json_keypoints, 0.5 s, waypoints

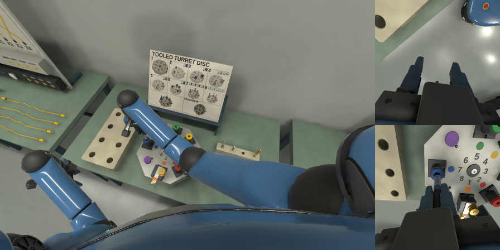R 523 116 1033, 0 0 -100, -25 -97 0, 15. L 375 424 972, 0 0 -100, -97 -25 0, 52. Base. Head -11 58. Camera 98 -14 1718, 52 -10 -85, -20 -98 0
{"right": {"points": [522.4, 116.3, 1153.0, 527.1, 133.2, 1033.0, 518.1, 98.8, 1033.0]}, "left": {"points": [374.7, 424.1, 1092.4, 340.4, 414.8, 972.4, 409.6, 433.0, 972.5]}, "base": [0.0, 0.0, 0.000], "head": [-0.199, 1.016]}

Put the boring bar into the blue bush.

{"right": {"points": [523.3, 116.0, 1120.3, 526.8, 128.7, 1000.3, 519.9, 102.3, 1000.4]}, "left": {"points": [374.7, 424.5, 1092.3, 340.4, 415.1, 972.2, 409.6, 433.3, 972.3]}, "base": [0.0, -0.1, 0.000], "head": [-0.197, 1.016]}
